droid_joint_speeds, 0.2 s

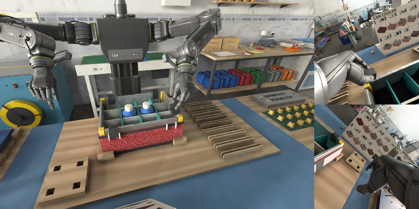R joints 118 74 -119 123 65 -61 56, 493 -296 206, 0 0 -100, 100 0 0, 32, tips 13 8 104, 13 70 105, 5 37 62, -8 34 55, -18 33 50. L joints 110 41 -120 99 69 -36 85, 607 112 194, 3 -39 -92, -100 -6 -1, 8, tips 13 -23 104, 13 -50 106, 6 -38 52, -8 -35 47, -18 -35 43. Torso joints 729. Base. Camera 1034 -86 482, -82 25 -52, 28 96 1

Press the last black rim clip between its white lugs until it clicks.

[0.00, 0.00, 0.00, 0.00, 0.00, 0.00, 0.00, 0.60, 0.000, 0.000, 0.000, 0.000, 0.000, 0.000, 0.000, 0.000, 0.000, 0.000, 0.000, 0.000, 0.000, 0.000, 0.000, -0.09, -0.04, 0.01, -0.02, -0.03, 0.07, -0.06, 1.00, 0.000, 0.000, 0.000, 0.000, 0.000, 0.000, 0.000, 0.000, 0.000, 0.000, 0.000, 0.000, 0.000, 0.000, 0.000, 0.000, 0.000, 0.000, 0.00]
